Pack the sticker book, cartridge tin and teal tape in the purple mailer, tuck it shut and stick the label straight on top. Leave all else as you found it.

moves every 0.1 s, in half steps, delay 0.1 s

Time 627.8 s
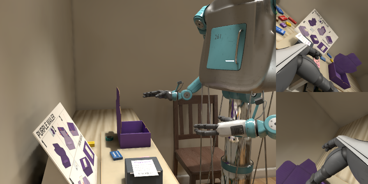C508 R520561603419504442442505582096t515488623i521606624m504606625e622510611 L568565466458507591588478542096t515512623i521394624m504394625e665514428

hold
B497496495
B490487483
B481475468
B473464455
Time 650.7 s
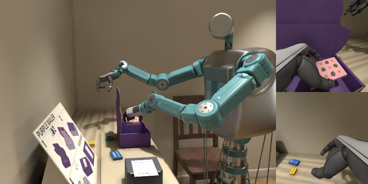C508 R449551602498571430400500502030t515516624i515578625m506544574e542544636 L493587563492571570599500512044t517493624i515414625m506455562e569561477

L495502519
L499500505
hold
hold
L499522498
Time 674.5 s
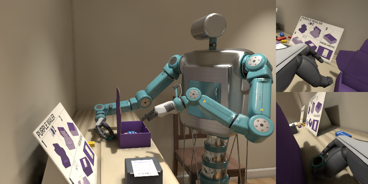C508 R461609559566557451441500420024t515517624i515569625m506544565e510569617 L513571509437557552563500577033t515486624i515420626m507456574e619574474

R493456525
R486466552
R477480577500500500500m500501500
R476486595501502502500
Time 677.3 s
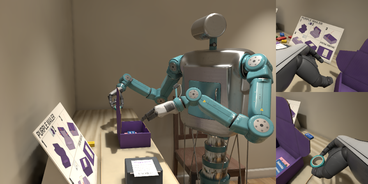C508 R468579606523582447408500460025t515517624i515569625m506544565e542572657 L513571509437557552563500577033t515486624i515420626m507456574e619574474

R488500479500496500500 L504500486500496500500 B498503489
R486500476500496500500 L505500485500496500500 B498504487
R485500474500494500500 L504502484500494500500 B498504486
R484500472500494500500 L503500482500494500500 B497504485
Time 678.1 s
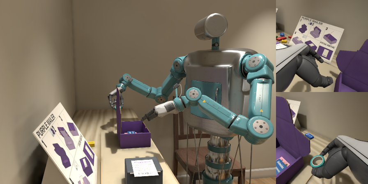C508 R468579606523582448409500460025t515517624i515569625m506544565e542569659 L513571509437557552563500577033t515486624i515420626m507456574e617574471

R477500460499492503500 L508500477500492500500 B496506479
R478498457500492500500 L508498474500490500500 B496506478
R476500458500492500500 L506500474500490500500 B496507478
R474500459500490500500 L506502474500490500500e510496490 B496507477
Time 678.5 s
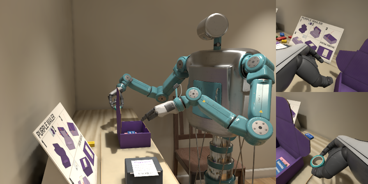C508 R468579606523582448408500460025t515517624i515569625m506544565e543567659 L512571509437557552563500577033t515486624i515420626m507456574e616575469

R475500457500490500500 L509500472500490500500e512496489 B496507477
R474500455500490500500 L509500472500490500500 B496507476
R473500453500492500500 L507500473500490500500 B496507476
R473498453498492501500t499506500 L507500473500490500500 B496507476
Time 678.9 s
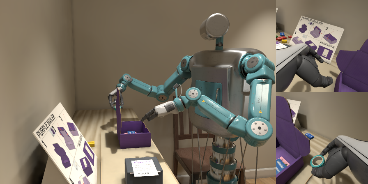C508 R468579606523582448409500460025t516517624i515569625m506544565e544566658 L513571509437557552563500578033t515486624i515420626m507456574e614574466

R474500455498490501500 L509500472500490500500 B496507476
R474500455500490500500 L509500472500490500500 B496507476
R474500455500490500500 L507500473500490500500 B496507476
R475500457501490502500 L507500473500490500500 B495507476
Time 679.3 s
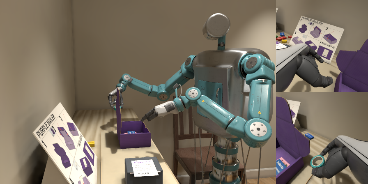C508 R468579606523582447409500460025t514517625i515569625m506544565e545564654 L512571509436557552563500577033t515486624i515420626m507456574e612575464

R475500457501492502500 L507500473500490500500 B496507477
R476500458500492500500 L508500474500492500500 B496506478
R476500458500492500500 L507502475500492500500e510494490 B496506478
R478500462500492500500 L506500478500492500500 B496506479
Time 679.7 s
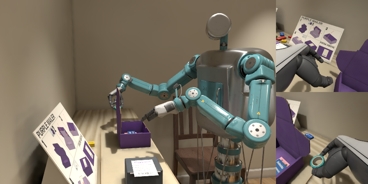C508 R468579606523582448408500460025t514517625i515569625m506544565e547561651 L512571509437557552564500577033t515486624i515420626m507456574e610575461

R479498464500492500500 L508498477500492500500 B497506480
R479500464500492500500 L506500478500492500500 B497505482
R479500468501494502500 L504502479499492498500 B497505483
R483500470501494502500 L506500483500492500500 B497505484
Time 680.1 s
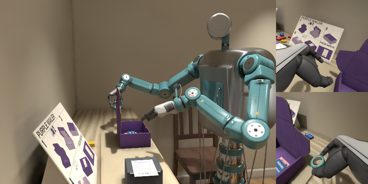C508 R468579606524582448408500460025t514517625i515569625m506544565e547559648 L512571509437557552563500577033t515486624i515420626m507456574e609574459

R484498472498494501500 L506498483500494500500 B497505485
R485500474500494500500 L504500484500494500500 B497504486
R485500478500496500500 L504502486 B498503488
R487500482500496500500t502506499 L503500489500496500500 B498503489
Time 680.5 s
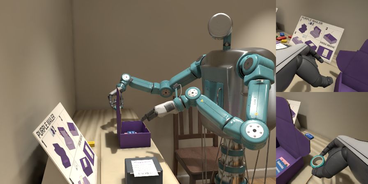C508 R468579606523582448408500460025t514517625i515569625m506544565e548556645 L513571509437557552563500577033t515486624i515420626m507456574e607574458

R490500483 L501500490500496500500 B499503491
R492500486500498500500 L502500492 B499502493
R494500490501498502500 L501500495500498500500 B499501495
R497500495 L501500497 B499501496
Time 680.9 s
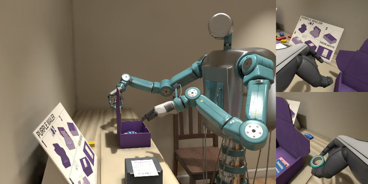C508 R468579606523582448408500460025t516517624i515569625m506544565e549555644 L512571509437557552564500577033t515486624i515420626m507456574e606574457

R498500497500498500500 L501500497
Rt499506499 L501500497
hold
hold
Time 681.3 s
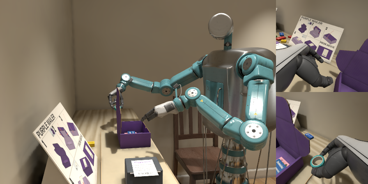C508 R468579606523582448409500460025t515517624i515569625m506544565e549554644 L512571509437557552564500577033t515486624i515420626m507456574e606574457

hold
hold
R515502498500502500500
R536502495503506501500
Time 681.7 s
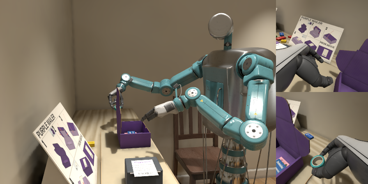C508 R468579606523582448408500460025t515517624i515569625m506544565e548554644 L512571509437557552564500577033t515486624i515420626m507456574e606574457

R563504489505510501500
R580506479505514501500t501508499i501493498
R576508459504516500500t501509499i501491498m500500499
R558510437507518500500t501510499i501490498
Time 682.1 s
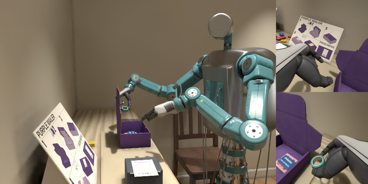C508 R482580602517584449405500468024t515517624i515569625m506544565e560564649 L512571509437557552564500577033t515486624i515420626m507456574e606574457

R537510412507518500500t501512499i501489498
R525512398505516501500t501513498i502488497m500501499
R519514392504516500500t501514498i502487497
R516514392507518500500
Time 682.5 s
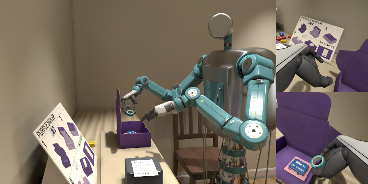C508 R489583584510587451402501481024t515518624i515569625m506545563e566572645 L512571509437557552564500577033t515486624i515420626m507456574e606574457

R516512392507518500500
R516512392506518503500
R515512397506516503500e492506426
R513512405507516500500e479492447
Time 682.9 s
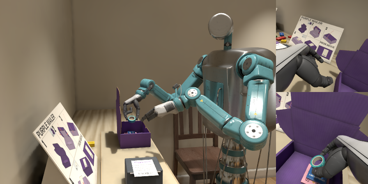C508 R492586558503589455400501495024t515518624i515569625m506545563e564576625 L512571509437557552564500577033t515486624i515420626m507456574e606574457

R510510430504512500500e473482474
R507506457503508501500e478484490
R503502482e489490497
Rt501511498i502489497e496498500
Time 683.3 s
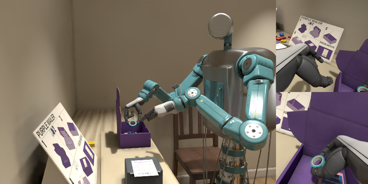C508 R494587548500591458400501502024t515518624i515569625m506545563e560573622 L512571509437557552564500577033t515486624i515420626m507456574e606574457

Rt501507499i501493498
Rt501505499i501495499
R500502500t501506499m500499501
R500522500
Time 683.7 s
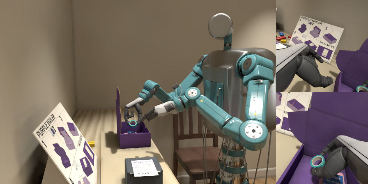C508 R493587548500591458400500502025t515517624i515569625m506545563e559573622 L512571509437557552564500577033t515486624i515420626m507456574e606574457

R500546500m500499502
R500570500
R500580500
R502574499
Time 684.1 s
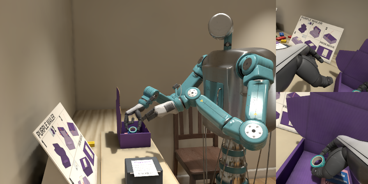C508 R493598548500591458400501501024t515517624i516569625m506544565e562575622 L512571509437557552564500577033t515486624i515420626m507456574e606574457

R502558499
R500536500
R500520500
R500508500
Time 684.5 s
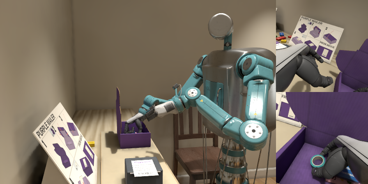C508 R494609548500591458400501501024t515517624i516569625m506544565e566578622 L512571509437557552564500577033t515486624i515420626m507456574e606574457

hold
hold
Rt500504500i500495499 L495496503501504502500i500501500
R500498500t500501500i500498500 L486490508503510501500
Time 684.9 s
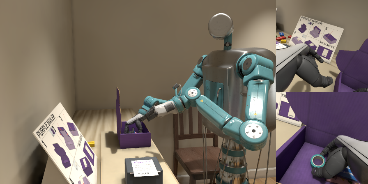C508 R494609548500591458400501502024t515517624i515569625m506544565e567578622 L512571510437557553565500576033t515486624i515420626m507456574e606574457

Rt500499500i500501500 L473480513504520502500
R498496501t500499500i500502500 L464472518506526503500
R498494501t500498500i500502500 L459468521507532505500
R500488500t500498500i500502500 L456466523507534505500
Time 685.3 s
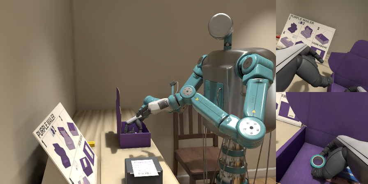C508 R493609548500591458400501502027t515516624i515571625m506544565e566578622 L507567513445554564575498566032t515486624i515421626m507456574e602571455

R500466500t500495500i500507500m500500501e488490507 L454466524509534504500
R499440503t500497500i500508500m500499505 L453466522509534504500
R499418510498500501500t501500500m500500506 L452466516507534505500
R498406520496498500500t500502500m500500506 L449466508507534505500
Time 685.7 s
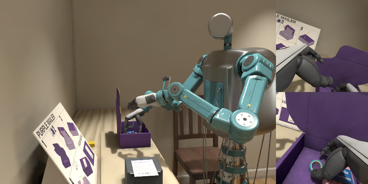C508 R493600548500591458400500502034t515512624i515578625m506543568e564576623 L497559519461548578589498546032t515486624i515421626m507456574e594564452

R493408541487494498500m500500504 L447468500509534504500
R489416562479492496500m500500503 L444470495509534504500
R486424577472492495500 L445470492507532505500
R485426582470490496500 L449472492507528505500
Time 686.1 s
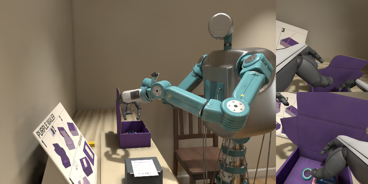C508 R492581558502585448400501498033t515514624i515580625m506543573e561573630 L487552520481542588598498522032t515486624i515421626m507456574e584553450

R484428585468490497500 L465480495505520504500
R484430585468490497500 L478488499504512502500
R484430585469490495500 L491492500
R482432582469490495500
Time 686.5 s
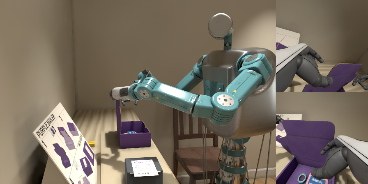C508 R489565575508571430400502490033t515514624i515580625m506544574e562569644 L480548519492539592600500509032t515486624i515421626m507456574e576549454

R470436568468490496500
R454446549468490496500
R432462525468488496500
R420476504468490497500
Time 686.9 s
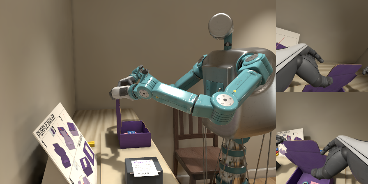C508 R482552588516553417402502482033t515514624i515580625m506544574e560564649 L481548519491539592600500509032t515486624i515421626m507456574e576549454

R433486492476494498500
R458492492486496499500
R479496496
L500500500
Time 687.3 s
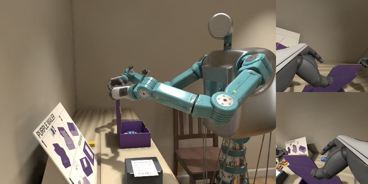C508 R470548587521539411403500477033t515514624i515580625m506544574e550558642 L481548519491539592600500509032t515486624i515421626m507456574e576549454

hold
hold
R503502489t500503500i500497500 L499500510t500497500i500503500
R506502478t500505500i500495500 L497500523t500495500i500505500e491494505
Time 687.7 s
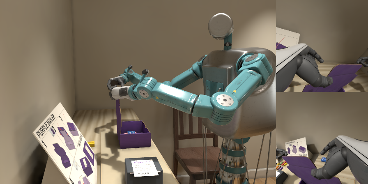C508 R470548587521539411403500477032t515514624i515580625m506544574e550557641 L480548519491539592600500509032t515486624i515421626m507456574e576549454

R508502466499500498500i500495500 L495500535i500506500
R507500457t500504500i500495500 L492500542t500496500i500506500
R508500454t500504500i500495500 L494500545t500496500i500507500
R508498461t500504500i500495500 L493500541t500496500i500507500
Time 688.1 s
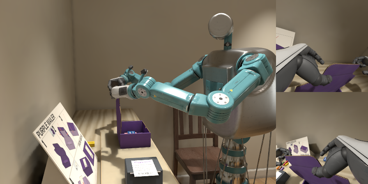C508 R471548579521539410403500477025t515519624i515574625m506544574e550559638 L479548527492539592600500509024t515481624i515428626m507456574e573548457

R506500474t500504500i500495500 L495500528t500496500i500507500
R502500487t500504500i500495500 L498500513t500496500i500507500
Rt500504500i500495500 Lt500496500i500507500
Rt500504500i500495500 L500500500500502500500t500495500i501507500
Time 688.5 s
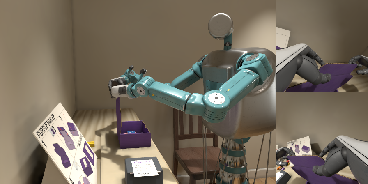C508 R472548574521539410403500477017t516524624i515568626m506544574e550560636 L479548532492539592600500509015t515476624i515436626m507456574e571548460

Rt500504500i500495500 L500500500t500495500i501507500
R500500500t499504500i500495500 Lt500495500i501507500
Rt499505500i500494500 Lt500495500i501507499
Rt500505500i501494500 Lt500495500i501506499
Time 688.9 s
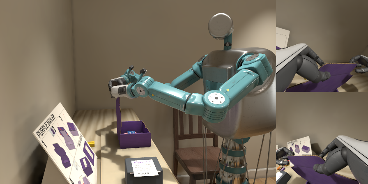C508 R472548574521539410403500477008t515529624i516561626m506544574e550560636 L479548532492539592600500508004t515470625i517445626m507456574e571548460

Rt500505500i501494500 Lt500495500i500504499
Rt500505500i501494500 Lt500495500
Rt500505500i500494500 Lt500495500
Rt500505500i500495500 Lt499494500
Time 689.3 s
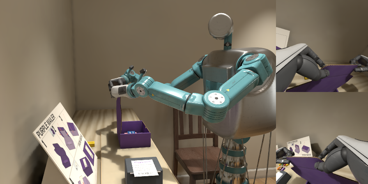C508 R472548574521539410403500477000t515534625i516555626m506544574e550560636 L479548532492539592600500508000t516465625i517449625m507456574e571548460

Rt500505500 Lt500495498i501505498
Rt500502499i501496499 Lt501487495i503515494m500500498
Rt501511496i502488496m500500498 Lt503479490i505524488m500500497
Rt502521491i504479490m500500497 Lt503476489i505525487m500500497
R500500500501500502500t503526488i505475487m500500497 L500498500499500503500i503524487m500500497
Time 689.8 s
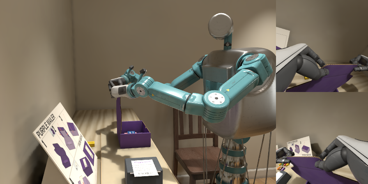C508 R472548574521539410403500477000t515537624i517551625m506544574e550560636 L479549532492539592600500508000t516463624i518450625m507456572e571548460

R503500501499500510500t503525489i505476488m500500497 L503500501499500510500m500500497
R508500502496500521500t503525489i505476488m500500497 L507500500498500520500i505524488m500500497
R511500503495500531500m500500497 L512500500494500529500m500500497
R513500502493500536500m500500497 L513500502493500536500
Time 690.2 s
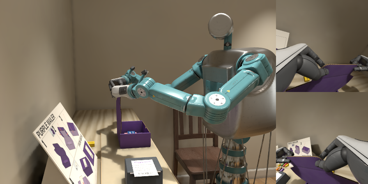C508 R473548574517540410403490477000t516538624i517550625m506544569e553564636 L479548532488539591599510508000t516462624i517450625m507456568e573551459

R513500502494500538500 L513500502494500538500m500500497
R513502502494500538500t502525489m500500497 L513502502494500538500
R513502502492500539500 L513502502494500538500
R513504502492500539500i505475487m500500497 L515504503494500538500m500499498
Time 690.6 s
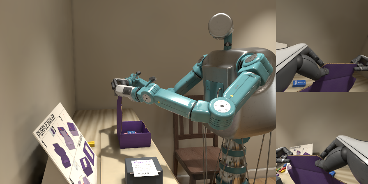C508 R475549574507540408408466478000t517538624i517550625m506544566e558569635 L481549532478539589594534508000t517462624i517450625m507456565e577555459

R514504504494500538500 L515504503494500538500
R515504503494498538500 L514506504492502539500
R515506503492498539500t500524489m500501499 L515506505492502539500
R515510503492498539500 L516510504494500538500t499477491i505525487
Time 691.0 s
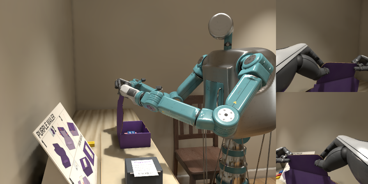C508 R477549575496536407422441480000t518539624i517551625m506544564e563574632 L484549533468536588581559506000t518462624i517450625m507455563e582563463

R518512503494500538500e520516486 L519512505494500538500
R520514502493500536500e521514497 L521516504494502538500
R523520503494500533500t497523490i505473486e522514501 L524520505495502535500
R524524505496500532500e522514501 L524526505496500532500
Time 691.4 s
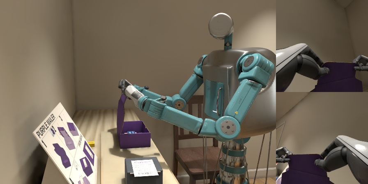C508 R481550576487529405441421484000t519539623i517551626m506545563e567577629 L488550533459529586561579503000t519461624i517449625m507455563e587575475

R523530503497500527500e519512496 L522530506494500526500t498479491
R517534502498498520500e516510500 L518534503496500521500
R513536502499498514500e510506506 L513538502496500516500
R508538502500498512500e508504502 L508538502497500511500
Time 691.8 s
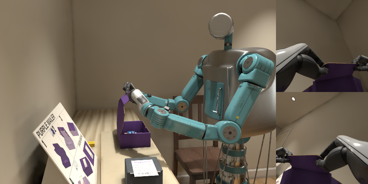C508 R486555576482522404459410487000t516539624i517551626m506545563e572580629 L493555534453522585543590500000t516460624i517449626m507455563e593581487

R504530500500500507500e503502498 L505530501499502505500
R501520502499500503500 L503522501499502503500
R498512501 L500512500
R497504499502498496500t504524490 L497504499498502497500
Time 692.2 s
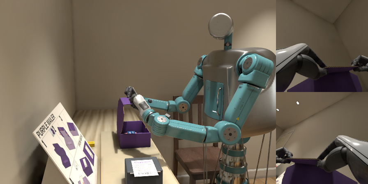C508 R487560576480520404464407488000t513539624i517550625m506545563e573581628 L494560534452520585538592500000t513461624i517449625m507455563e594582489

R493492500504498486500 L492494498501500486500e498494471
R487484498507500475500e496496514 L487484498504500475500t505478490
R483478498508500466500 L485478497505502465500
R483474498507500464500 L484476496506502462500
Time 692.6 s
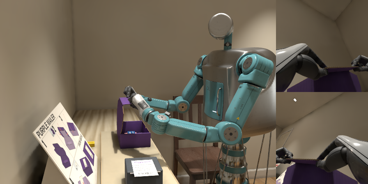C508 R486558576483523404456411486000t513538624i517550625m506545563e572580630 L493558534454523586546589501000t513462624i517450625m507455563e593581484

R485476497505500469500 L485478497504500468500
R487482498504500475500t504525489i504476488 L489484497504500475500
R493490500503500485500 L495490499503500485500
hold
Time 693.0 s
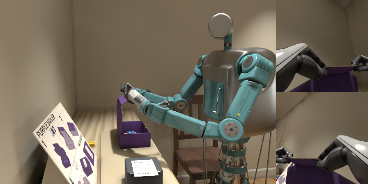C508 R483554576489530405437424483000t514538624i517549625m506545563e570578636 L490554534461530587565576503000t514462624i517451625m507455563e590575472

L500500500
hold
Rt503520492i503482491 Lt503482493i503518491
R499500503t501507498i501494498 Lt501494498i501506498
Rt500499500i500501500 L501500497t500501500i500499500
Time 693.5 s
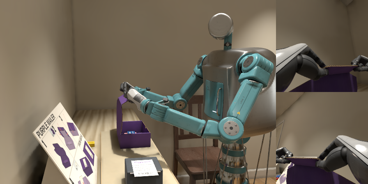C508 R483554576490531405435426483000t515538624i517550625m506545563e569577636 L490554533461531587567574504000t515463624i518450625m507455563e589574471

R500500504 Li499499500
Rt500498500i500501500 L500502496t500502500i500499500
R498502504t500498500i500503501 Lt500502500i500498500
R498502508t500495499i498511501m500500502 L500500493t500505500i499492500m500500502
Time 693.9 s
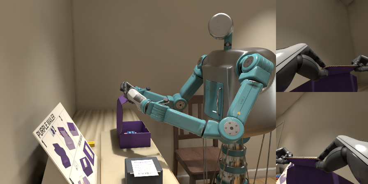C508 R483554576490531405435426483000t514534625i517550625m506545563e569577637 L490554533461531587567574504000t515466624i517448625m507455563e590574471

R494502529502500499500t500490499i497518499m500499506 L503500473t500510500i498483501m500501505
R489502550502500496500t500487500i497523497 L508502449500500496500t500511500i498484500m500502505
R485502562504502486500t500492500i498520495 L505502437501498486500t501507500i499490500m500502505e515478445
R480504562506504478500t501498500i500507499m500500502 L502504435501498478500t501502500m500502504e511464431
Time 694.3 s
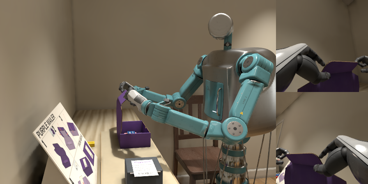C508 R481554585491533406432429482020t514523624i514572624m506544569e569575641 L491554524462533587571571504016t515476624i515432626m507457569e592573465

R475506558508504470500i501498501m500500505 L497506437502496471500i500499500m500501503e506452430
R474506552509504467500i501494502m500500505 L493508444502496464500m500500502e501444430
R474508547510506465500 L491508448501496462500m500499502
R475512544511506464500 L492512449501494462500
